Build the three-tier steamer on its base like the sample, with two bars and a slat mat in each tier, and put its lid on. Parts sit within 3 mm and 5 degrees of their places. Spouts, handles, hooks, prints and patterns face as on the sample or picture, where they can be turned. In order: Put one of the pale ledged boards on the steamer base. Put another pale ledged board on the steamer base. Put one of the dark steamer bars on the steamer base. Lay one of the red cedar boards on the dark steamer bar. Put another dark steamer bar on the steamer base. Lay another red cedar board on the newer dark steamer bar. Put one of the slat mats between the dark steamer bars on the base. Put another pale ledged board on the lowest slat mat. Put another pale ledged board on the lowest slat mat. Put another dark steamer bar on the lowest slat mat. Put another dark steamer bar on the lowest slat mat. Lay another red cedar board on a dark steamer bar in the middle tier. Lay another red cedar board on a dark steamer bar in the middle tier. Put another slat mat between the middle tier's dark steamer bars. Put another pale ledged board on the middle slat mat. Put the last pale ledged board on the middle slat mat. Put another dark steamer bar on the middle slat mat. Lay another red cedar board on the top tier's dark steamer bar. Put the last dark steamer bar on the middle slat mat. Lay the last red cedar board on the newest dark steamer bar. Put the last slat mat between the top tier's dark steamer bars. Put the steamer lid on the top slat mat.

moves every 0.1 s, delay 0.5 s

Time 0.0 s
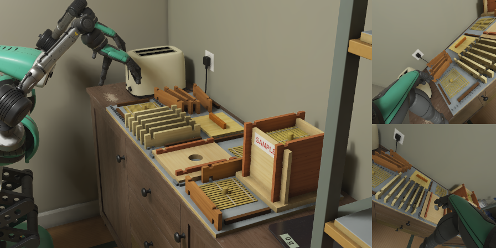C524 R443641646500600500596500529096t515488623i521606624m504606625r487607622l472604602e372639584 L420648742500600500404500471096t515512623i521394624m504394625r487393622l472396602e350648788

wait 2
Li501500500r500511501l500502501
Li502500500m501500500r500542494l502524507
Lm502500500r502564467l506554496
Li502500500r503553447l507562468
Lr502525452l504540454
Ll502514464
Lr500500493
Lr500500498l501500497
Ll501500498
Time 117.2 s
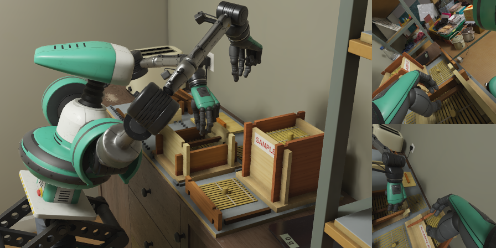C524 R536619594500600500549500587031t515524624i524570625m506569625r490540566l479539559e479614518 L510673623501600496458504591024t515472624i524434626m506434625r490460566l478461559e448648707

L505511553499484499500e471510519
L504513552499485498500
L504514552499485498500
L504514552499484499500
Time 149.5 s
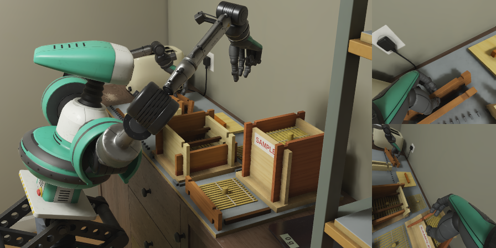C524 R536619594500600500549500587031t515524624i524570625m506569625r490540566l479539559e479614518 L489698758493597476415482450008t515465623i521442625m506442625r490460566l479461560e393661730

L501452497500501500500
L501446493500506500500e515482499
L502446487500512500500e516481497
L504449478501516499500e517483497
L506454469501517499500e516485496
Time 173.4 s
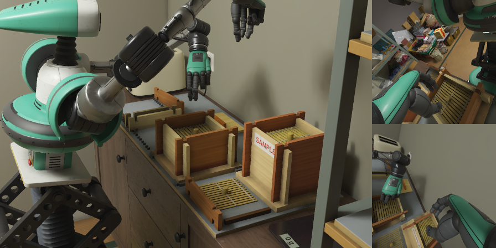C524 R537590594500600501549499587031t515524624i524570625m506569625r490540566l479539559e476582518 L503651637502600499502501600032t515477625i523430626m507430626r490460566l478461560e445645693

L477522542503492495500
L477522542503492495500
L477522542503492495500
L477523542503491495500
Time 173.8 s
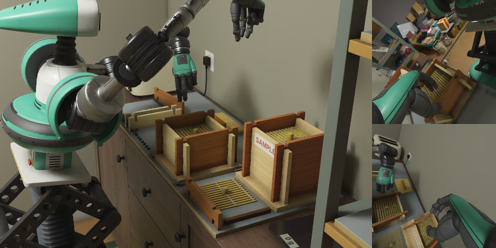C524 R536590594500600501549499587031t515524624i524570625m506569625r490540566l479539559e476582518 L493659655510599502490499599033t515477625i523430626m507429626r490460566l478461560e429654707

L477523541503491495500
L477524541504492495500
L478524541504492495500
L479525539504492495500
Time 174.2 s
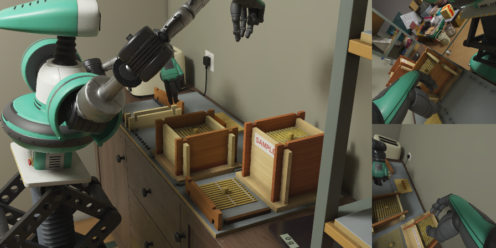C524 R536590594500600501549499587031t515524624i524570625m506569625r490540566l479539559e476582518 L484669673517598508477496597033t515477625i523430626m507429626r490460566l478461560e407658716

L481525535504492496500
L486521525503494497500
L492517514502496498500
L497511506
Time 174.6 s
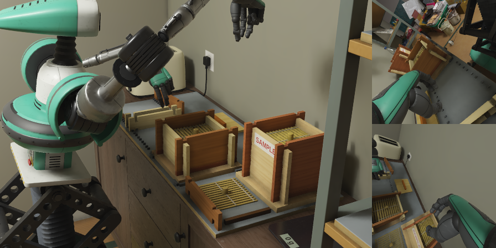C524 R536590594500600501549499587031t515524624i524570625m506569625r490540566l479539559e476582518 L475679691524596515465494594033t515477625i523430626m507429626r490460566l478461560e383656721

hold
hold
hold
L500507499t500497500i500503500m500502500
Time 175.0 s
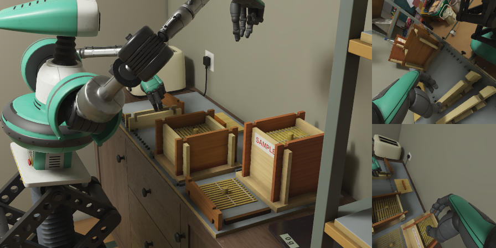C524 R536590594500600501549499587031t515524624i524570625m506569625r490540566l479539559e476582518 L468688704527594522456492589033t515477625i523430626m507429626r490460566l478461560e365643721

L500515499t500493500i500507500m500506500
L500519500
L500516501t500494500i500507500m500506500
L500510500t500495500i500507500m500506500
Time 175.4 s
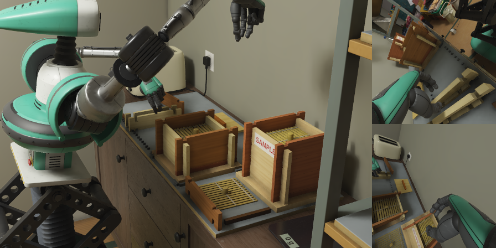C524 R536590594500600501549499587031t515524624i524570625m506569625r490540566l479539559e476582518 L467690705527594523455491589033t515477625i523430626m507429626r490460566l478461560e363640721

Lt500495500i500507500m500506500
Lt500495499i500507499m500506499
Lt500494499i500508499m500506499
Lt500499500i500502499m500506500
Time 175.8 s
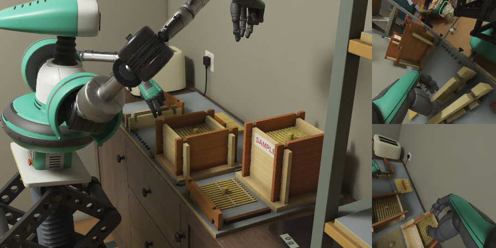C524 R536590594500600501549499587031t515524624i524570625m506569625r490540566l479539559e476582518 L467696705527594523455491589021t515471625i523436626m507435626r490460566l478461560e363642721

Lt500497499i499503499m500501500
Lt501491498i498503499m499506497
Lt502485495i498506498m499506497
Li498506498
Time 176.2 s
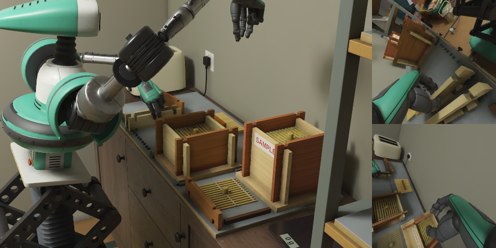C524 R536590594500600501549499587031t515524624i524570625m506569625r490540566l479539559e476582518 L467698705527594523455491589010t515467625i524442626m507441625r490460566l478461560e364643720

hold
Lm499507497
hold
hold
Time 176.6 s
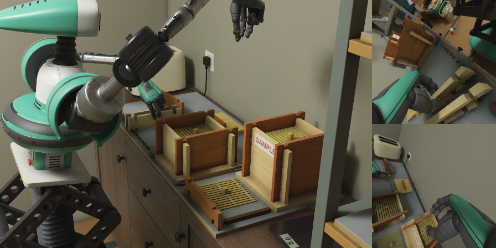C524 R536590594500600501549499587031t515524624i524570625m506569625r490540566l479539559e476582518 L467698705527594523455491589009t515467625i524443626m507443626r490460566l478461560e364643720

hold
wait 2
L499489500
L499477500
L500462499
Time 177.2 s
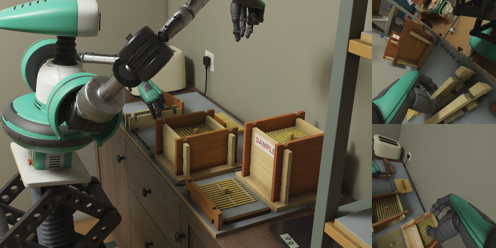C524 R536590594500600501549499587031t515524624i524570625m506569625r490540566l479539559e476582518 L467698705527594523455492589008t515466624i522443626m505443626r490460566l478461560e364643720

L500453498500501500500
L500451495500507500500
L501455492499514500500
L503459488499519500500
L504463483499520500500
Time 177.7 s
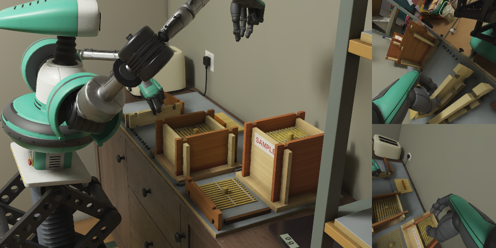C524 R536590594500600501549499587031t515524624i524570625m506569625r490540566l479539559e476582518 L467692705527594523455491589008t515465624i522442626m505443626r490460566l478461560e363641721

L506467476499520500500
L507471470499520500500
L508477466500520500500
L509483464500520500500
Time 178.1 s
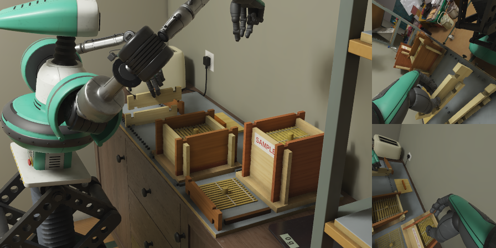C524 R536590594500600501549499587031t515524624i524570625m506569625r490540566l479539559e476582518 L468672702530593518467492594008t515465624i522442626m505443626r490460566l478461560e367643721

L509488462499520501500
L509492461499520501500
L510496460499520500500e537501491
L510498460499520500500e533494492
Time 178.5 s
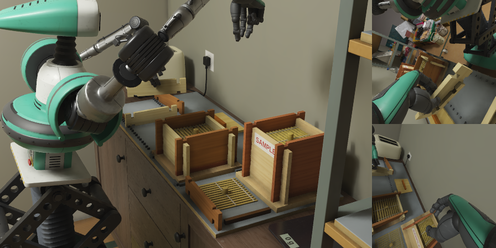C524 R536590594500600501549499587031t515524624i524570625m506569625r490540566l479539559e476582518 L471659691535594508495493600008t515465624i522442626m505443626r490460566l478461560e383652722

L510499460499520500500e533494490
L510500460499519500500e533493488
L510500460499519500500e533492486
L510500460499520500500e534492483
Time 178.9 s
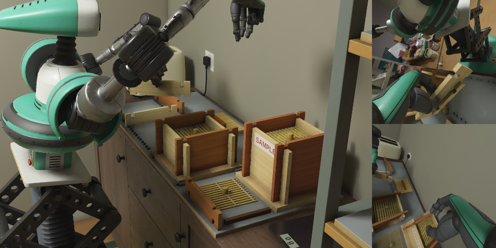C524 R536590594500600501549499587031t515524624i524570625m506569625r490540566l479539559e476582518 L475654675534594497524494597008t515465624i522442626m505443626r490460566l478461560e402655719

L510500460499520500500e534489482
L510501459499520500500e533487480
L511501460499519500500e532483479
L511502460499519500500e531485475
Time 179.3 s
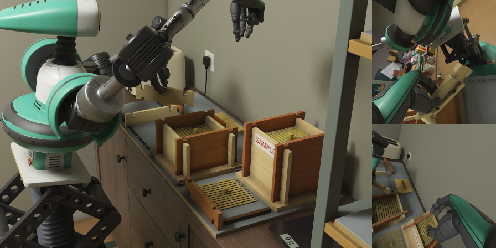C524 R536590594500600501549499587031t515524624i524570625m506569625r490540566l479539559e476582518 L479655658532594487551495586008t515465624i522442626m505443626r490460566l478461560e416652715

L510503462499519500500e530487473
L509505464499518500500e526486474
L506508475500513500500e517491481
L503509487500508500500e509497488
